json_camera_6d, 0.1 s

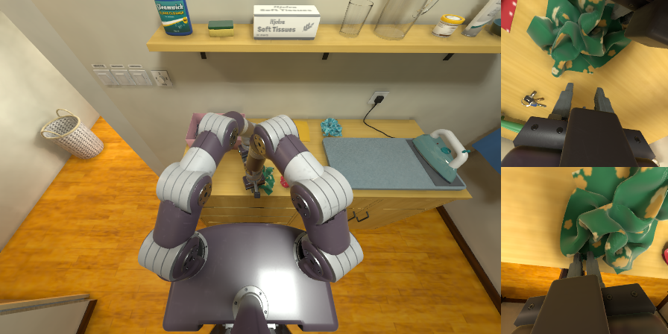R 18 113 854, 2 52 85, 94 -29 15, 12. L -8 -36 884, 0 53 85, -89 38 -24, 42. Base. Head 0 57. Camera 1673, 0 -54 -84
{"right": {"position": [0.018, 0.113, 0.854], "rotation": [-0.329, -0.800, 0.502, 0.944, -0.292, 0.154], "gripper": 0.012}, "left": {"position": [-0.008, -0.036, 0.884], "rotation": [0.448, 0.755, -0.478, -0.894, 0.379, -0.240], "gripper": 0.042}, "base": [0.000, 0.000, 0.000], "head": [0.001, 1.000]}

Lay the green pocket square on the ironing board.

{"right": {"position": [0.022, 0.112, 0.855], "rotation": [-0.327, -0.800, 0.503, 0.945, -0.290, 0.154], "gripper": 0.008}, "left": {"position": [-0.008, -0.036, 0.884], "rotation": [0.448, 0.755, -0.478, -0.894, 0.379, -0.240], "gripper": 0.042}, "base": [0.000, 0.000, 0.000], "head": [0.001, 1.000]}
